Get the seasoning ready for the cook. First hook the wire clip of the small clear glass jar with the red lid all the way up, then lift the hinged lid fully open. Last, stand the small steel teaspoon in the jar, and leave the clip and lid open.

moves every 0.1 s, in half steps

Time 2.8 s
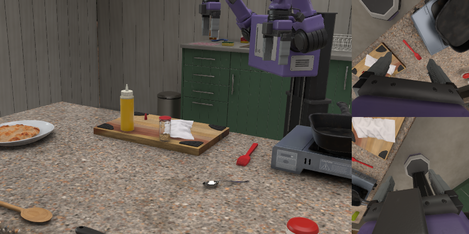C516 R537531661500600500473500596094e554474743 L583544572500600500527500404094e608461647

L500500500500500500468
L492502499500496500500
L477508500500492500500
L450518499501482502500
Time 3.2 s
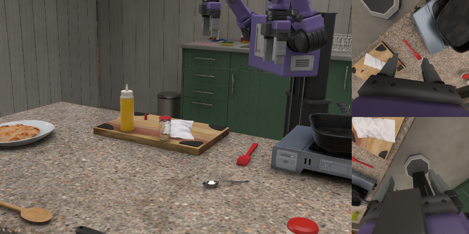C516 R537531661500600500473500596094e554474743 L581545572500600500529500404062e607461647

L420528500502470503500
L395538500502460503500
L381544498502454503500e429536475
L373546499504450505500e425542473
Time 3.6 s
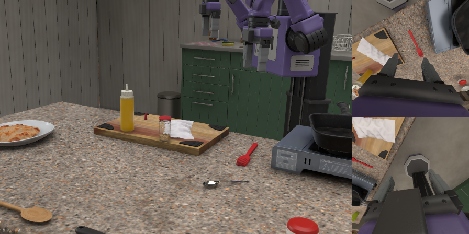C516 R537531661500600500473500596094e554474743 L567550572499600501547502412062e598465644

L372548500505446503500
L372548500505444503500
L371550498505442503500
L371552498507438505500
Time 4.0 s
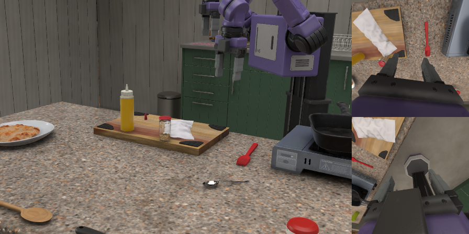C516 R537531661500600500473500596094e554474743 L543559572497600504575505434062e586473638

L372552497507434505500e437566463
L373554499508430504500e440572463
L375554500508426504500e443578461
L378556501510420502500e448582457
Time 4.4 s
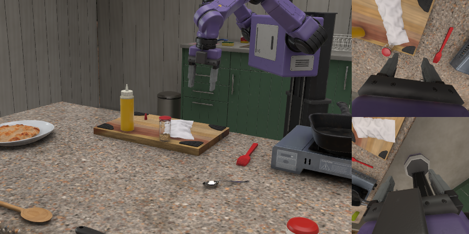C516 R537531661500600500473500596094e554474743 L525567571494600506593508463062e576485632

L382556500511416501500
L391556498512412503500
L402556499514412502500
L416552498514410502500
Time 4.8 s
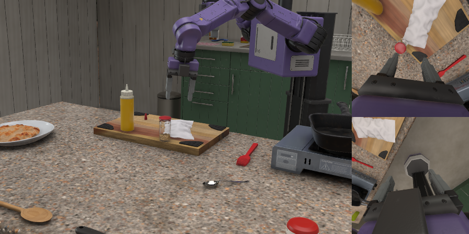C516 R537531661500600500473500596094e554474743 L504577571490599509598508518062e569499623

L430550499516410500500
L446544500514412499500
L459540500516414497500
L472532500514426499500
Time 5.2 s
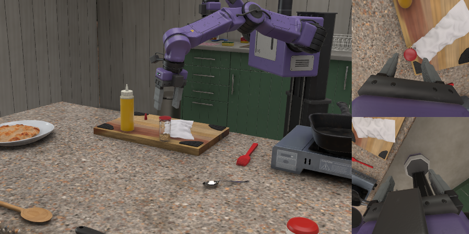C516 R537531661500600500473500596094e554474743 L495585571486598512577503563062e567511617

L484524500512444498500
L490514500507464499500
L496506501
hold
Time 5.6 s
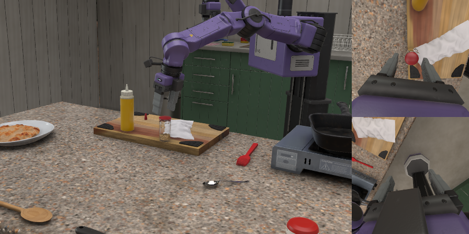C516 R537531661500600500473500596094e554474743 L494587571484598513563500578062e567514615

hold
hold
L506516501503496507500e495494509
L508534501508490514500
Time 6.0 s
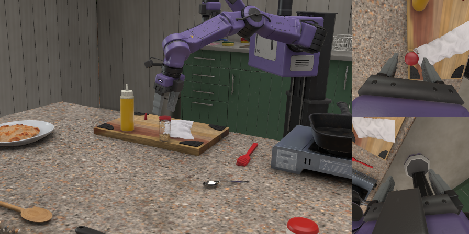C516 R537531661500600500473500596094e554474743 L494588572482597514562500579062e567514615

L511560501516488523500
L511576501521488529500
L512588498523492532500
L509586498522496531500
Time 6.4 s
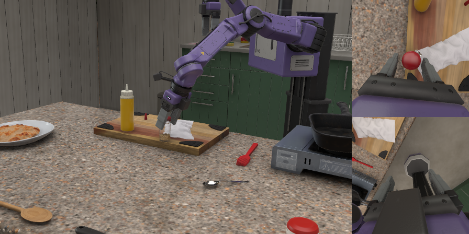C516 R537531661500600500473500596094e554474743 L496599572468592522557500582062e567514614

L506570498516498523500
L503548498
L500526500
hold
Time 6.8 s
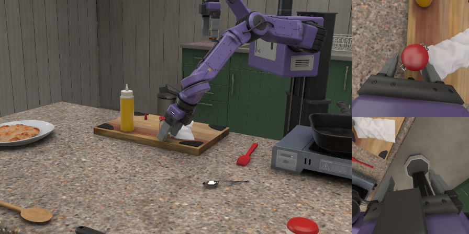C516 R537531661500600500473500596094e554474743 L496609571459587528556500583062e569518609

hold
hold
L502500499500500500460
L500500500500500500460
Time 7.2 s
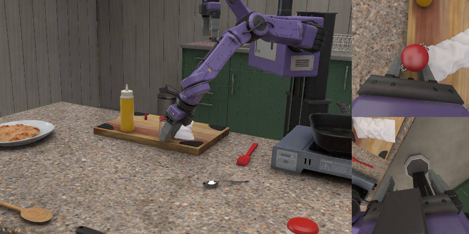C516 R537531661500600500473500596094e554474743 L496609571459587528556500583040e569519609

L500498500500500500460
hold
hold
hold
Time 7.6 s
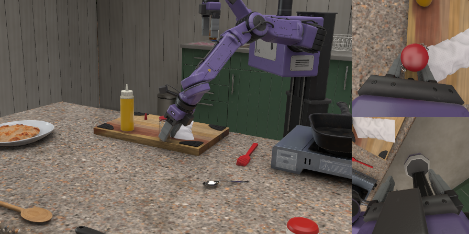C516 R537531661500600500473500596094e554474743 L496609571459587528556500583040e569519609

hold
hold
hold
hold
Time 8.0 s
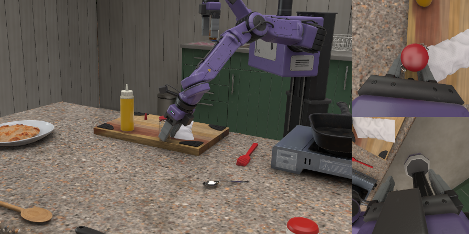C516 R537531661500600500473500596094e554474743 L496609571459587528556500583040e569519609

hold
hold
Re485512504
Re462532507
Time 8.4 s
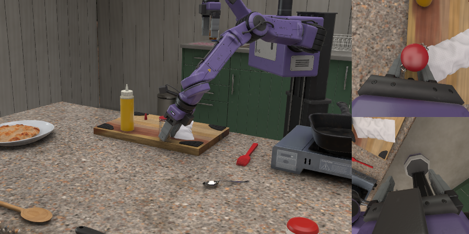C516 R537531661500600500473500596094e554475743 L496609571459587528556500583040e569519609

Re443550509
Re437562507
Re439570500
Re443572497
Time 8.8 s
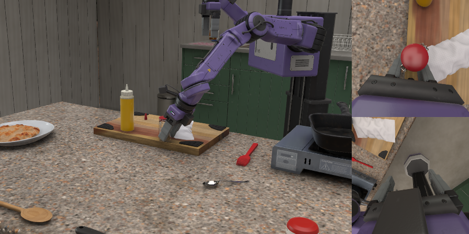C516 R537531661500600500473500596094e545484745 L496609571459587528556500583040e569519609

Re450574492
R499502498497500500500e458570493 L501496502
R493514491488504502500 L501490502
R484532477477506506500 L502480503500504500500
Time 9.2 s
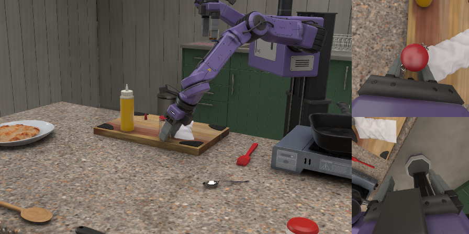C516 R536532660500600497474503596094e537495744 L496609571459587528556500583040e569518609

R469558455455512511500 L506460511500516500500e499480508
R456578435434516514500 L511444520499528498500e503468510
R447590422416520513500 L515430532499540498500e503460513
R445588416408522513500 L519424543498546497500
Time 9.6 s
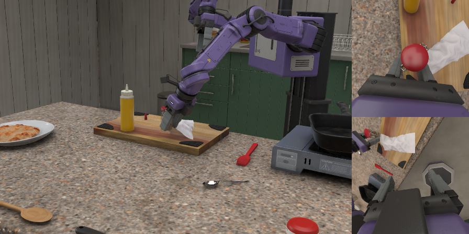C516 R528545650490592462481536591094e529512750 L498600575464587533569500573040e569514610

R450582415403522511500 L526424551499548498500
R455572415401520508500 L529426556499546498500
R461564419400516506500e522692547 L530428560502544499500
R464556423398512504500e547702534 L530430563503540500500
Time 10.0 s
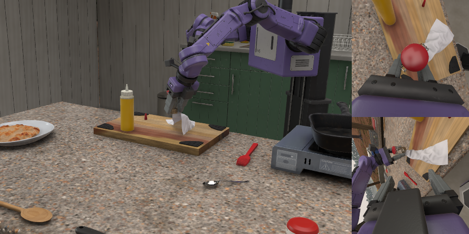C516 R520557635480558421487578561094e527540760 L502588584474588541585501553040e570504614

R467548429398510504500e572704514 L528434564503536500500
R469542433399508502500e599698490 L528440560503532500500
R474536439399506502500 L523452548503524500500
R477530442400502500500 L516466533503516500500
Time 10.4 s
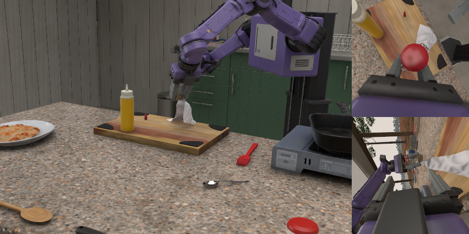C516 R515563624476507403489599510094e540572759 L506578593481587545593501538040e572495619

R482526448403500501500 L509480518
R485520456409498501500
R489514468427498502500e550524412 L502498503502502499500
R495508478447498501500
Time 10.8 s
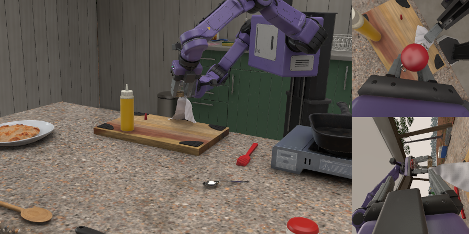C516 R512566617478461411489592463094e554584746 L507577594482587547593500536040e573493620

hold
R502500496486500501500
hold
hold
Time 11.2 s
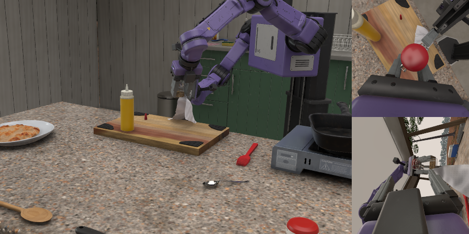C516 R512566616478453415488588454094e556584740 L507577595482587547594500535040e573493620

L500498500
hold
hold
hold
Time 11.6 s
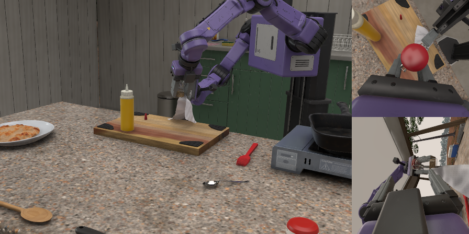C516 R512566616478453415488588454094e556584740 L507577594482587547594500535040e573493620

hold
hold
hold
hold
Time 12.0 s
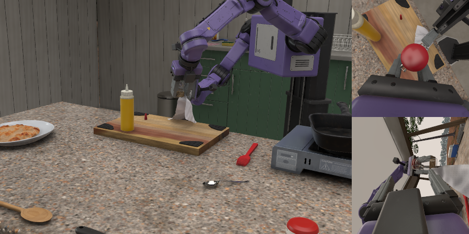C516 R512566616478453415488588454094e556584740 L507577594482587547594500535040e573493620

hold
hold
hold
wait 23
R496494488
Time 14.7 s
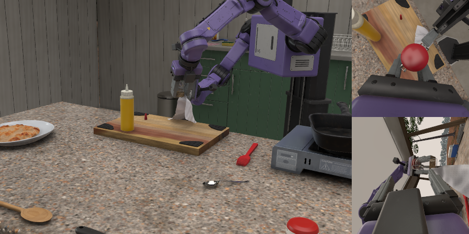C516 R512566616478453415488588454094e556584740 L507577594482587547594500535040e573493620

R493488475502500499500
R490482462
R491482456
R492484461
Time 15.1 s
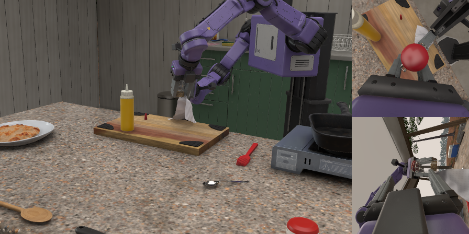C516 R511565612478453414488588455094e555581735 L507577595482587547594500535040e573493620

R493486469
R496484483
R497482493
R499480498
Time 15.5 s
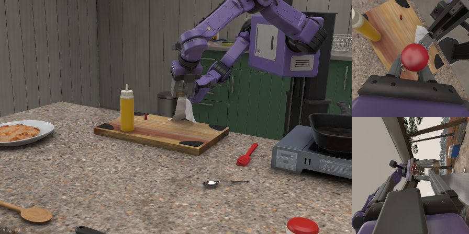C516 R510562607478454414489589455094e555579731 L507577594482587547594500535040e573493620

R500480500
R502480506
R503482510
R505480516
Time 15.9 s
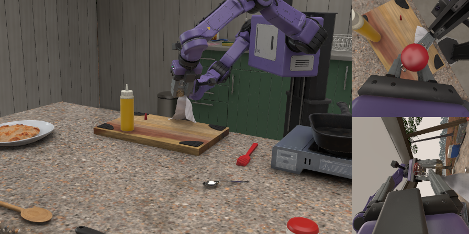C516 R509560607478454414489589456094e554579732 L507576595482586547594500535040e573493620

R506478521
R508478522
R506484521
R504488517
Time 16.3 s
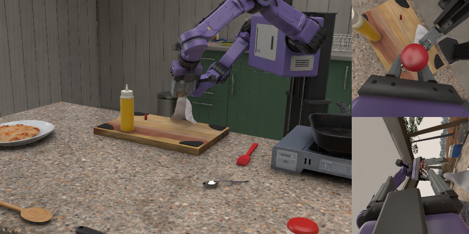C516 R510556610478454414489589455094e554580736 L507577595482587547594500535040e573494620

R504488515
R503486510
R502484503
hold
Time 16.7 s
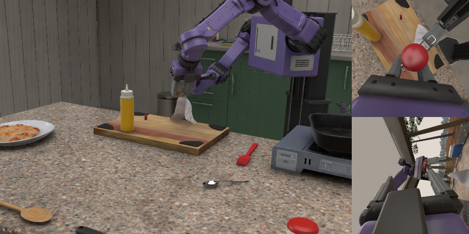C516 R511554612478454414489589455094e554581738 L507577595482587547594500535040e573493620

hold
R500494500
R500496500
hold
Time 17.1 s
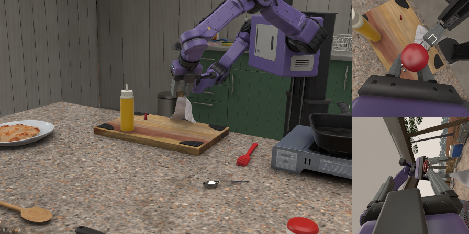C516 R511554612478454414489589455094e553581738 L507577594482586547594500535040e573493620

hold
hold
hold
R504506517 L498508494498496501500
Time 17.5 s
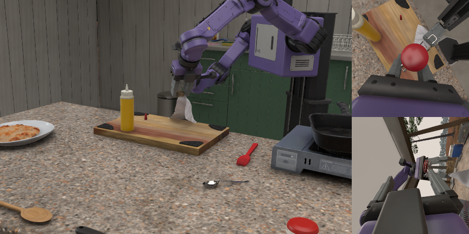C516 R511554612478454414489589455094e553581738 L507577594482586547594500535040e573493620

R510512538 L493518485497492500500
R518512570 L486536470497482500500
R525508595 L481550457497474500500
R530494614 L476562448497466500500
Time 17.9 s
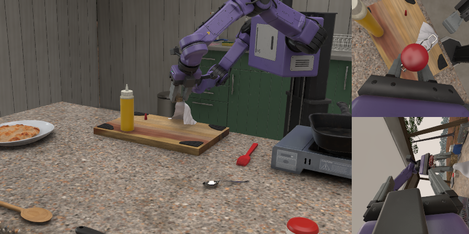C516 R513555619478454414489589455094e555585747 L506580591480587545591500541040e572497618

R533486622 L475570443497460500500
R534478626 L474574442498454501500e484556480
R534476626 L473578444498450501500
R534474626 L477578449500446503500
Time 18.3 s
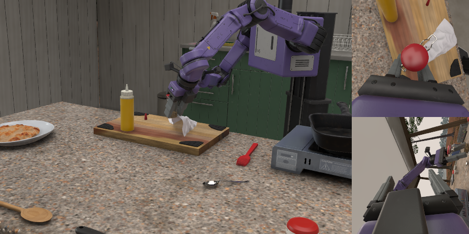C516 R518553639478454414489589455094e559589767 L502592582471587539580500560040e569506614

R533476622 L478578456500446503500
R529478607 L484568467501454504500
R523482584 L490556478502466503500
R516488552 L496538488501480502500
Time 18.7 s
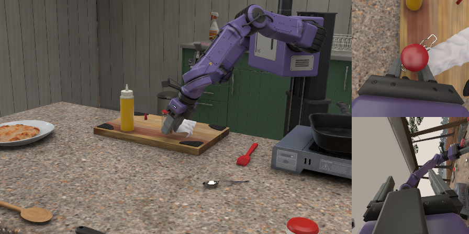C516 R523549660478454414489589455094e564588785 L498606575460587529558500581040e568513612

L499524496
hold
hold
hold
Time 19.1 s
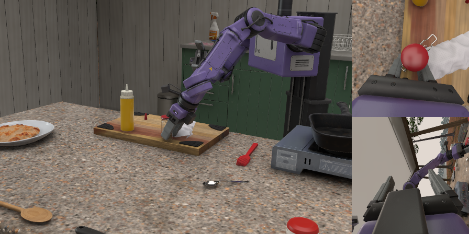C516 R524548663478454414489589455094e565587788 L498609575458587527555500584040e568515612

L500498500
hold
hold
L500498500500500500520
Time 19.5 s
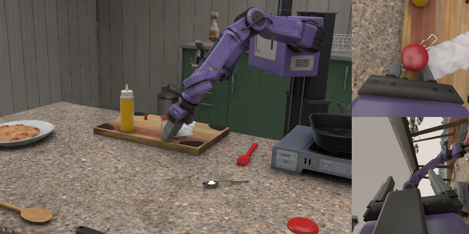C516 R524548663478454414489589455094e565587788 L498609575458587527555500584040e568515612

hold
hold
hold
L500502500
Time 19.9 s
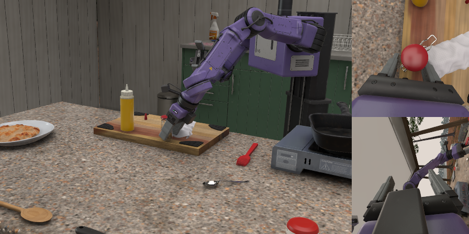C516 R524548663478454414489589455094e565587788 L498609575458587527555500584060e568515612

Le512492480
Le524484463
Le534480450
Le536484448
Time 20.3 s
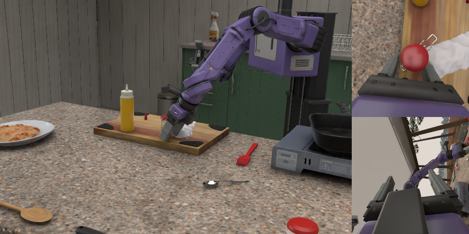C516 R524548663478454414489589455094e565587788 L498609575458587527555500584060e571513607

Le539490446
Le539496446
Le542500446
L500498500e540506448
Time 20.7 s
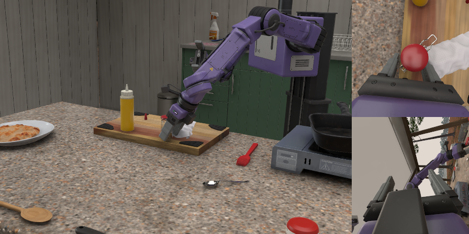C516 R524548663478454414489589455094e565587788 L498609575458587527555500584060e577512598

Le541512449
Le539516453
Le541522455
Le537524460
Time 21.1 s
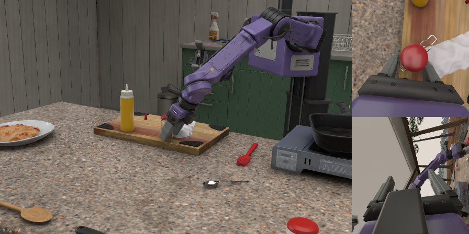C516 R524548663478454414489589455094e565587788 L498609575458587527555500584060e584515590

L502500499498500501496e534526463
L500494497490504500500e522510477
L502490496479510499500
L501482494461520496500
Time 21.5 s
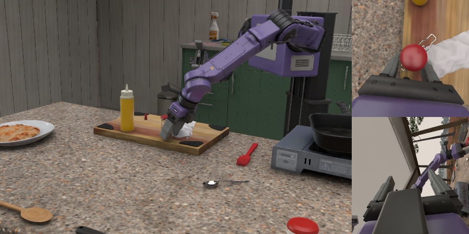C516 R524548663478454414489589455094e565587788 L498608574459588523557505582056e588516586

L502478496447528491500
L501474492438534486500
L502470490433536484500
L502470490434536478500
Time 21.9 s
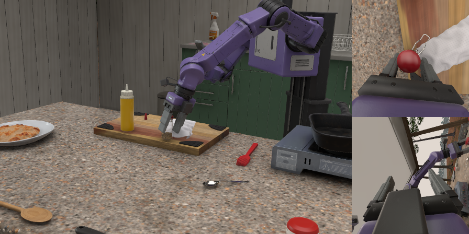C516 R524548663478454414489589455094e565587788 L498604573468595498573526564056e583506594

L501468492434538476500
L498470494435538470500
L498470497437538466500
L497470500439536462500e452498597
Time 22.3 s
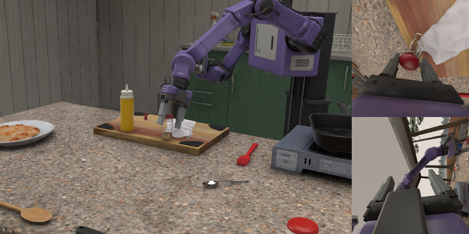C516 R524548663478454414489589455094e565587788 L498600572480593469588531535056e574499610

L497470500441534458500
L497472502444532455500
L494472505446532451500
L495476507454526455500
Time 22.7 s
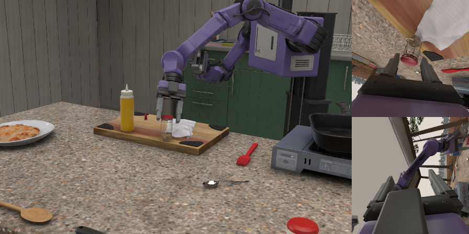C516 R524548663478454414489589455094e565587788 L497595573494582443599513510056e567502624

L495480507464520462500e477536539
L497488505477512475500e488524517
L498494501
hold
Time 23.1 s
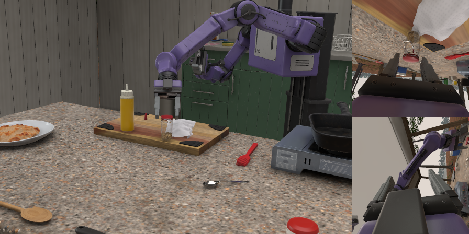C516 R524548663478454414489589455094e565587788 L497593573501574433600500502056e565507629

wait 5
L502502499
hold
hold
hold
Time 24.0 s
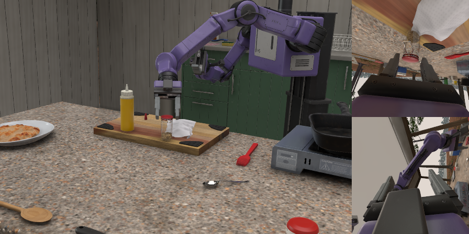C516 R524548663478454414489589455094e565587788 L497593573501574433600500502056e564507629

L500502500500504500481
L499502498501506502500
L499500498511506504500
L499498498522504508500
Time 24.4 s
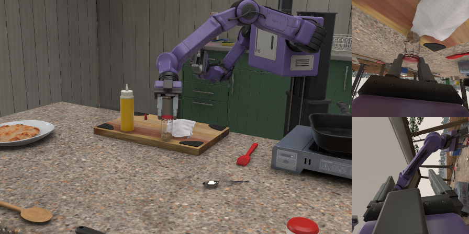C516 R524548663478454414489589455094e565587788 L497593573500574433600500500041e565506629

L499496498536502512495
L500494500549500517500
L500492500556500519500
L500490500560500521500
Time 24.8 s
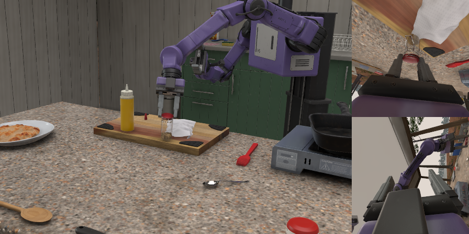C516 R524548663478454414489589455094e565587788 L497592573492589454600509500041e570500618

L500490497562500522500
L499488496562500522500
L501490494562500522500
L499490493560500521500e561544403
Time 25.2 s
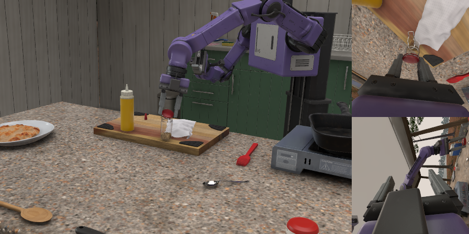C516 R524548663478454414489589455094e565587788 L497591573481597487598520505041e580500601

L501492492560500521500
L502494490559500522500
L502494490551500518500
L504496492540500514500
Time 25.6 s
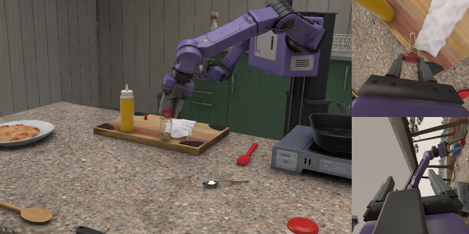C516 R524548663478454414489589455094e565587788 L497590571469593520595528513041e588509588

L502496496523500510500
L500498497512500506513
hold
hold
